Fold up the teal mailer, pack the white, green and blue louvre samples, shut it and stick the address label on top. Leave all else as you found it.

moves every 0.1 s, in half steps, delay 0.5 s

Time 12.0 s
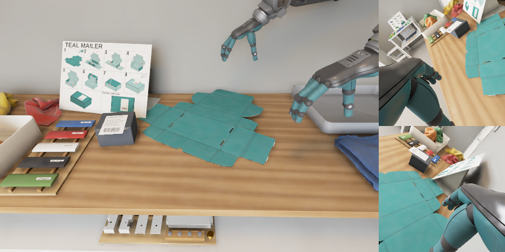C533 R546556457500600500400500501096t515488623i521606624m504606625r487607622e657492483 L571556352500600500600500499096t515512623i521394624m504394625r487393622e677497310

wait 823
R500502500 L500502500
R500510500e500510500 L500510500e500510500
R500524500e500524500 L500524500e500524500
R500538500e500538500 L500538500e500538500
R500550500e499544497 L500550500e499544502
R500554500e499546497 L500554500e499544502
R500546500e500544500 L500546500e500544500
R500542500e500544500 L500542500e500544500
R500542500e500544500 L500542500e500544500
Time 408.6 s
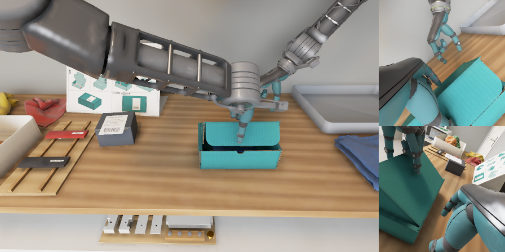C533 R559588415495598479400495501036t514512625i515582626m506543574r490540566e644480455 L536581376504598517475517405054t515500624i515407625m506457574r490460566e448499319

R457526494
R478514498
hold
hold
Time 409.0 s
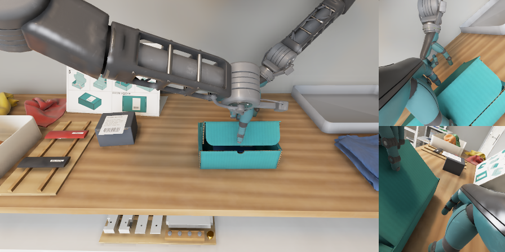C533 R544596417495597476400495500040t514509625i515585626m506543574r490540566e632494460 L536581376504599517475517405054t515500625i515407625m506457574r490460566e448499319

hold
hold
hold
R500502500
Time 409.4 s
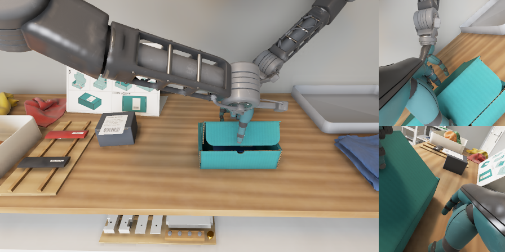C533 R538600416495597476400495501040t514509625i515585626m506543574r490540566e627499461 L536581375504599517475517405054t515500625i515407625m506457574r490460566e448499319

R499502502 Lt500499499
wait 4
R498504485 Lt500499501
R497506467e497514482
R498506458e498516477
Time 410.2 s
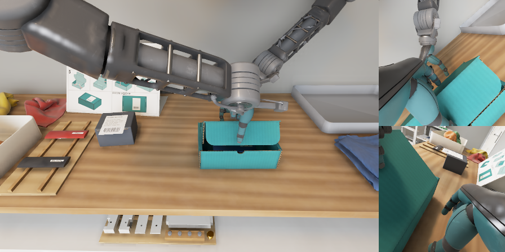C533 R538600416495597476400495501040t514509625i515585626m506543574r490540566e627499461 L536581375504599517475517405053t515500624i515407625m506457574r490460566e448499319

R498504466e500512477 L500500500501500498500t500498500i500502500
R499504476e501510479 L499502502507500497500t500494501i500506501m500500499r500500499
R499504483e500506486 L498502499514500497500m500500497r500500497
R501502491e500504493 L498502499517500496500t500493500i500505500
Re499500497 L498502499517500496500t500496500m500500497r500500497
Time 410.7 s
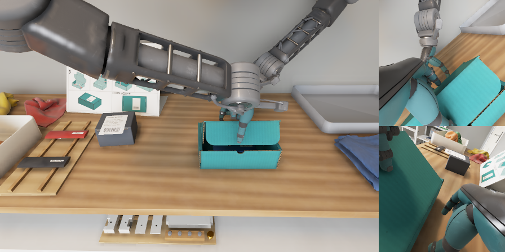C533 R537601411495597476400495501040t514509625i515585626m506543574r490540566e626501458 L536581375504599517475517405053t515499624i515407625m506457574r490460566e448499319

Rt501500500 L497504501517500496500t500496500i500502500m500500497r500500497
R500502500t501503500i500497500 L498502499517500496500t500495500i500503500m500500497
Rt502508499i501493499m500500498r500500498 L498502499519500495500t500494500i500504500m500500497r500499498
Rt501512499i501488499m500500497r500500497 L499502497518500494500t500496500i500502500
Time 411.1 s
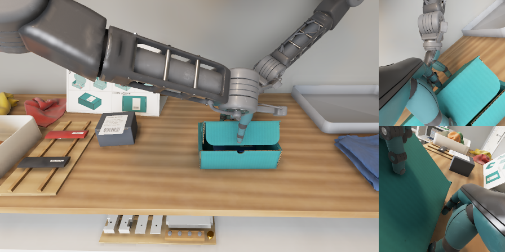C533 R537602407495597476400495501040t514509625i515585626m506543574r490540566e626502455 L536581375507597524476525406045t515495625i515413626m506456572r490460563e446500320

Rt501509499i501492499m500500497 L498502499517500496500t500495500i500503500r500499499
Rt501502500i500498500m500500497r500500497 L498504499515500498500t501495500i501503500
Rt501497500i500504500m500500497r500500497 L499506502t501494500i501504500
Rt501495501i500505501m500500497 L499510509501500498500t501494499i500504499
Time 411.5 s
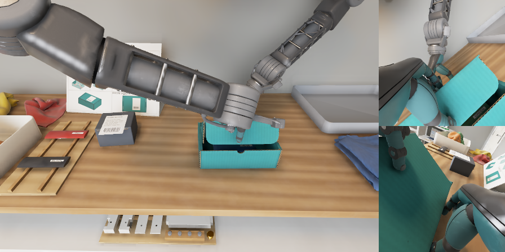C533 R537602407495597476400495501036t514512625i515582625m506543574r490540565e626502454 L535581375509593536476537410040t515491625i515416626m506456568r490460560e445501323

Rt501494501i500505501r500501499 L500516514493500500500t501494499i500505499
Ri500504500 L500524514492500502500t500493499m500499500
Rt501496500i500503500m500500502r500501501 L500528504497500501500t500493500i500504500
Rt501497500i500503500r500500502 L500526493506500499500t500494500i500502500
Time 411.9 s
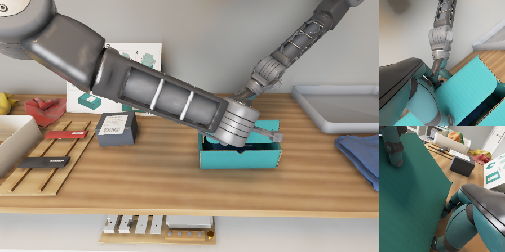C533 R537602407495597476400495501026t514518624i515576625m506544570r490540561e626502454 L535582376511589545477546414035t515488625i516419626m506456567r490459560e446503325

Rt501497500m500500503r500499503 L498516492t500496500i500501500m500501502
Ri500502500m500500502 L499508497t499499500i500500501m500501502r500500501
Rm500500502r500500502 Lm500501503r500500502
Rt501498500 Lm500500503r500501503
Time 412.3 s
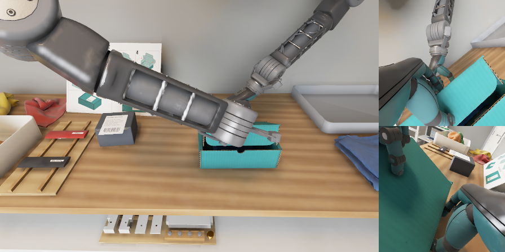C533 R537602407495597476400495501033t514514625i515580625m506544568r490541560e626502454 L535586377511590542477543413031t516485624i515423625m506456566r490459560e447504326

Rm500500501 Lt499499500i500500499
Rm500500501r500500501 L498504499m500500502r500501502
L501508491m500500502r500500502
R502498501i500501500 L502514482i500500501
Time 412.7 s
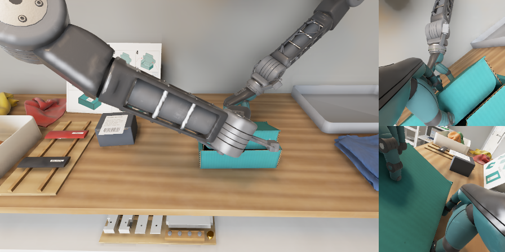C533 R537602407495597476400495501035t514512625i515582625m506543571r490540563e626502454 L535587376512589544478546414031t516485625i515422626m506457568r490459560e448505326

R507490511 L500516477492500502500t499499500
R515480521 L501514479483500504500t500497499i501505500
R531472526t500498500i500502500m500500502r500500501 L500510486474500507500t500498499i501510499m500500499r500500499e498488485
R547466520 L501508491467500508500i501510499m500500497r500500497e499486483
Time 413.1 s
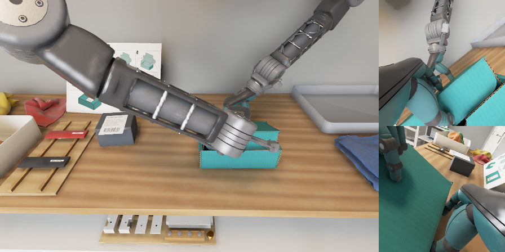C533 R537602407495597476400495501036t514511625i515582625m506543572r490541565e626502454 L535588375512589544478546414032t516485625i515420625m506457571r490460563e448505326

R568458512i500501500 L502506497464500508500i500507500
R581454506t501500500i500499500 L501506498463500510500t500500501i500504500m500500497r500499498
R583458495503500499500t501506500i501493500m500500499 L502506501463500510500i500503500m500500499
R573464484504502500500t500504500i500496500m500501500 L502508501466502509500t500502501i500501500m500500501
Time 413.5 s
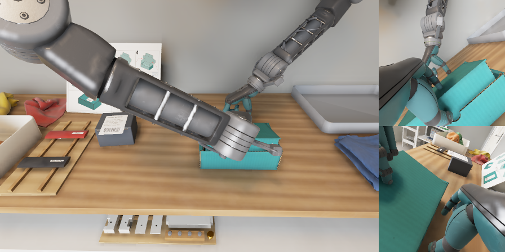C533 R540598411495597476400495501038t515510625i515583625m506543573r490541565e630498457 L535590372509593535477536410028t515481624i515419625m506457572r490459564e449504325

R558474470507504500500t500504500i500496500m500500499e541452460 L502508501471502505500t500504500i500498500m500500506r500501505
R544484466510504499500t500499500m500500501 L502506501478500505500t500504500
R520492479t500501500i500497500m500499500 L501504503488500504500i501498500
R499500502500500500500t501509499i501490499m500500498r500500498 L500500500500500500500
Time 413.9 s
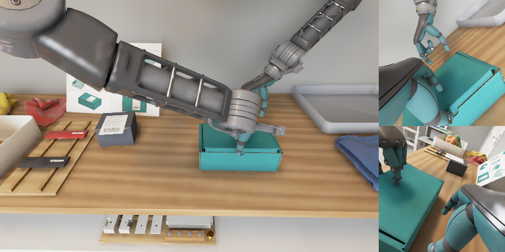C533 R556589412496597477400496501038t515510625i515583625m506543574r490541566e642484455 L535592371502599510475510404027t515481624i515422625m506456568r490459561e451501320

Rt501518497i502483497m500500497r500500497 Li501498501
Rt501520496i502482496m500500497
Rt501515497m500500497r500500497
Ri500495499m500500497r500500497
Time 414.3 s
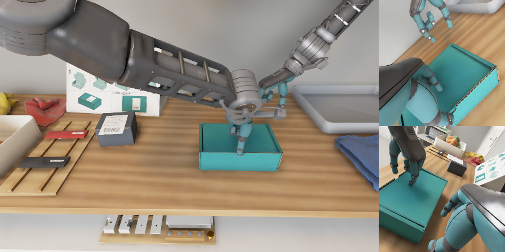C533 R565585406495598481400495503033t515513625i515578625m506543574r490541566e648477448 L535593370499600494475494403031t515485624i514422625m506457574r490460566e454500319

Rt499487503i498514504m500500503r500500502
Rt498481504i498519504m500500502r500499505
Rm500500502
Rm500500502
